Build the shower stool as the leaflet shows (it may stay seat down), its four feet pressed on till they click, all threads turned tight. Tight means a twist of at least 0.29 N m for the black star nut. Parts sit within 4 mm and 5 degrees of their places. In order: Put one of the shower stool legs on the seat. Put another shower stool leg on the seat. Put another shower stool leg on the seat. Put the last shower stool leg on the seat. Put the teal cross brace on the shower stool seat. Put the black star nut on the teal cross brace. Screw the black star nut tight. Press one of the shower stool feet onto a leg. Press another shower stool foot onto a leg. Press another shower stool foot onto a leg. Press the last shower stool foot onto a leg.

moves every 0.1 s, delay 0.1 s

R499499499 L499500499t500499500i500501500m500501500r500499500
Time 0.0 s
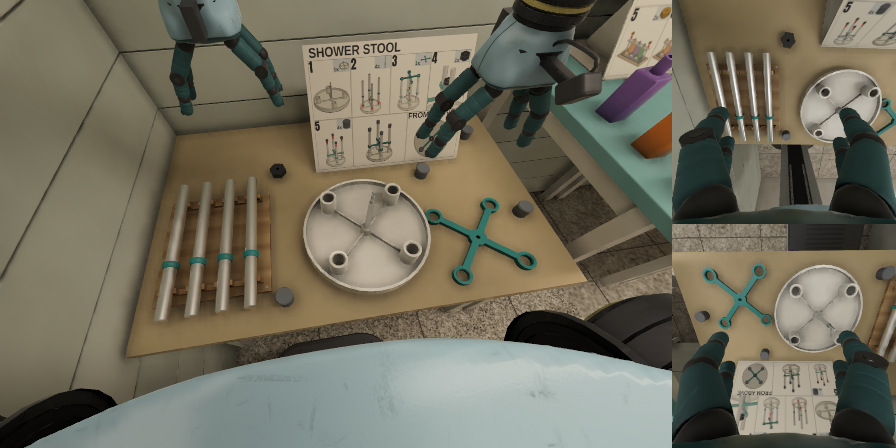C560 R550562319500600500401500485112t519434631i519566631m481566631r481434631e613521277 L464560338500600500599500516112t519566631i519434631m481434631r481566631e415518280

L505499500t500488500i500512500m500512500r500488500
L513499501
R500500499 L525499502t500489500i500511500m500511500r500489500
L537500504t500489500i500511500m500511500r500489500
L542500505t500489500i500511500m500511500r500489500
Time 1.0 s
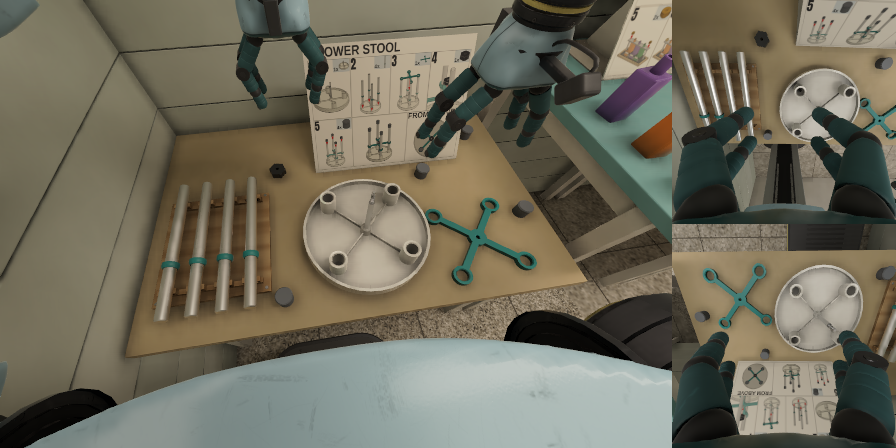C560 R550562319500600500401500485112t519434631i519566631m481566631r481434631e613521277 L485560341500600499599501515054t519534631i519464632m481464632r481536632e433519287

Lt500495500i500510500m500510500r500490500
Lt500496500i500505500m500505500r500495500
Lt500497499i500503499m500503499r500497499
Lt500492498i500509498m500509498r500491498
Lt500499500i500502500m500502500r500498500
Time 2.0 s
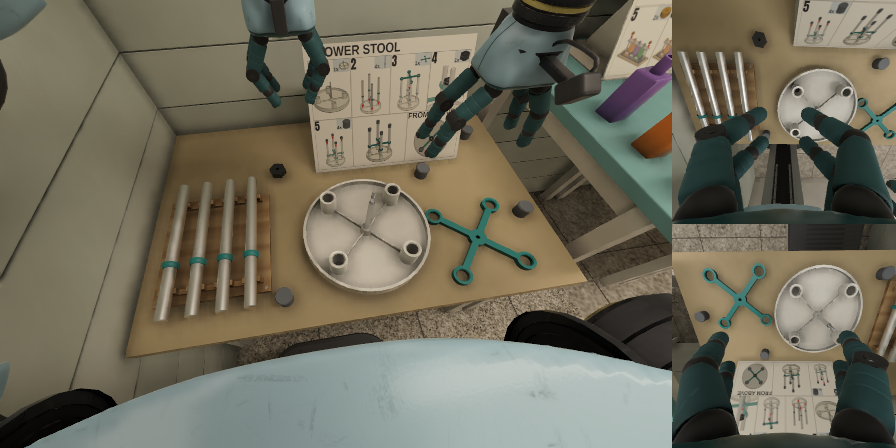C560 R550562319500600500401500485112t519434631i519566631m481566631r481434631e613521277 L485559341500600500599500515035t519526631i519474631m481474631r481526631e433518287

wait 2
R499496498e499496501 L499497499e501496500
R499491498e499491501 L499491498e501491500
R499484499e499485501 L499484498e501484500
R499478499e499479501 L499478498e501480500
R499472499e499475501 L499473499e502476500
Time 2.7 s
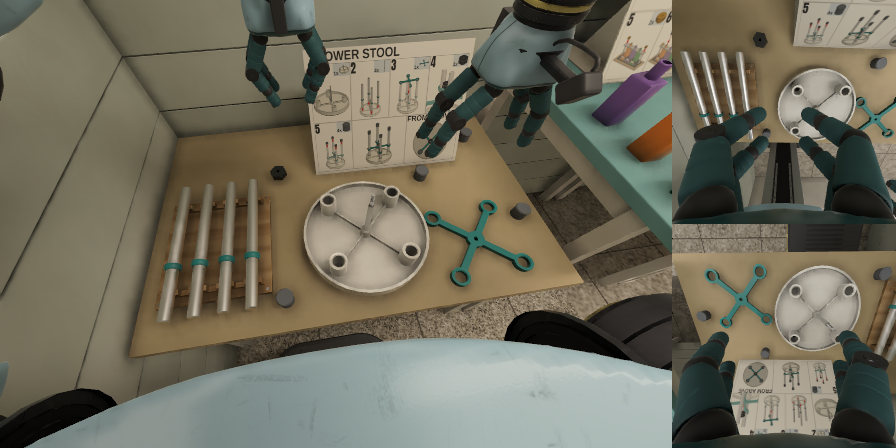C560 R550561319500600500401500485112t519434631i519566631m481566631r481434631e613521277 L485559341500600500599500515035t519526631i519474631m481474631r481526631e433518286

R499469499e499473500 L499470499e502474500
R500469499e499473501 L499469499e502474500
R500471499e499473501 L499471499e501474500
R499473499e499473501 L500473499e501474501
R499472499e499472501 L500473499e501473500
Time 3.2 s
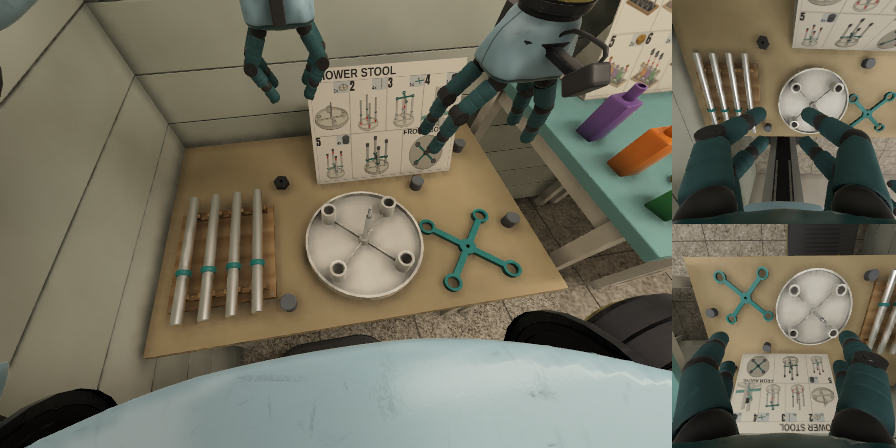C560 R550560319500600500401500485112t519434631i519566631m481566631r481434631e612521277 L485558341500600500599500515035t519526631i519474631m481474631r481526631e434518286

R499472498e499472500 L499472498e501473500
R499473498e499473500 L499473498e500475500
R499474498e499474501 L499474498e500476500
R499474499e499474501 L499474499e501475501
R499473499e499474501 L499473499e501474500
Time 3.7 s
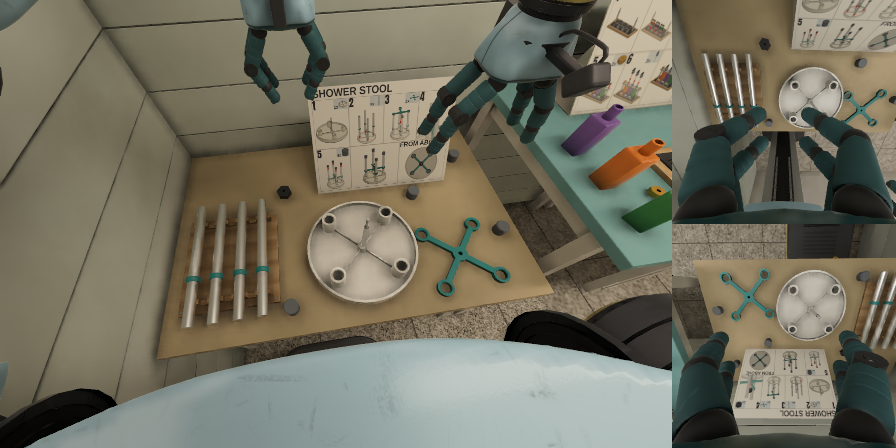C560 R550560319500600500401500485112t519434631i519566631m481566631r481434631e612520277 L485558341500600500599500515035t519526631i519474631m481474631r481526631e434518286

R499473499e499474501 L499473499e501475500
R499474499e499475501 L499474498e501476500
R499476499e500476501 L499476498e500477501
R499475499e500475501 L499475498e500476501
R499474498e500474501 L499474499e500475501
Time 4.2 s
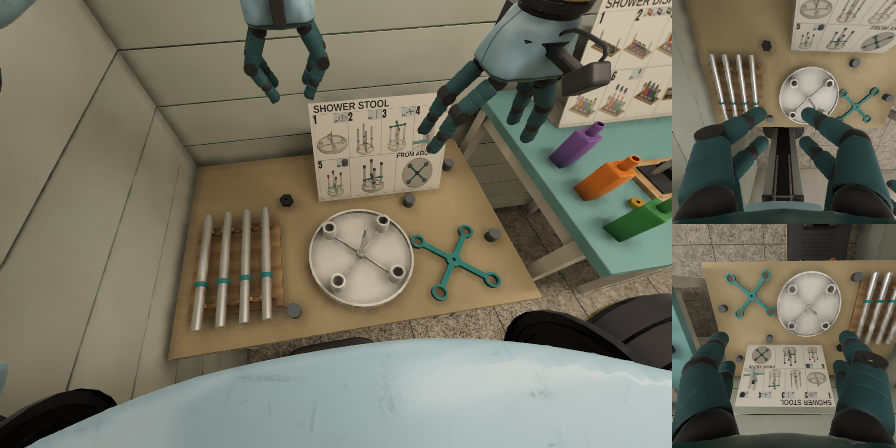C560 R550560319500600500401500485112t519434631i519566631m481566631r481434631e612520277 L485558341500600500599500515035t519526631i519474631m481474631r481526631e434518286

R499473498e500473500 L499474499e501474501
R499474498e500473500 L499475499e500474501
R499478499e500474501 L499478498e499475501
R499483499e500480501 L499483498e499480501
R499490499e500488501 L499490498
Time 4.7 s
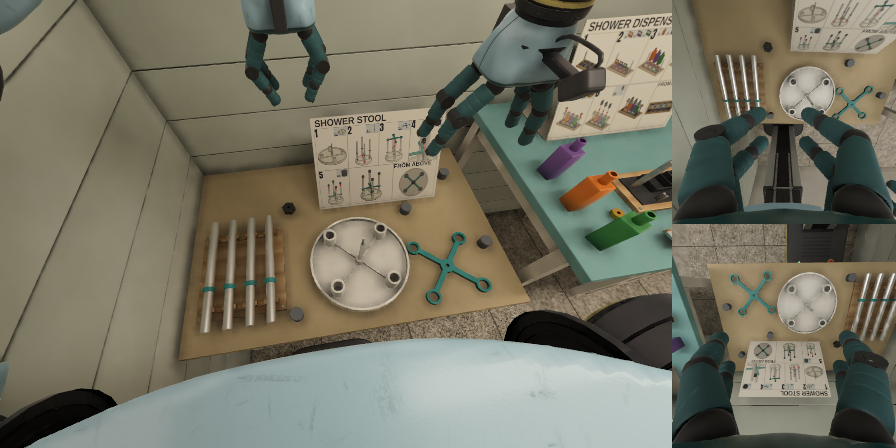C560 R550562319500600500401500485112t519434631i519566631m481566631r481434631e613521277 L486559341500600500599500515035t519526631i519474631m481474631r481526631e433518286

hold
L499498499
hold
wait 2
B501497500
B503488500
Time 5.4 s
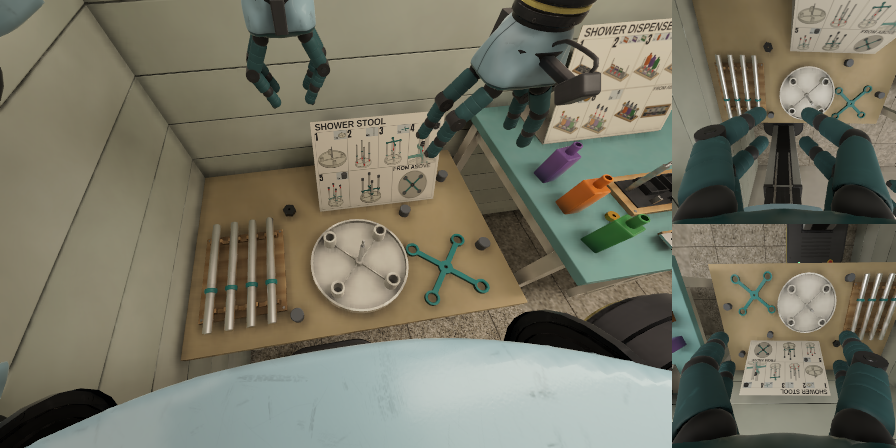C560 R550562319500600500401500485112t519434631i519566631m481566631r481434631e613521277 L486559341500600500599500515035t519526631i519474631m481474631r481526631e434518287

B506476500
B508465500
B510456500
B512449500
B514445501
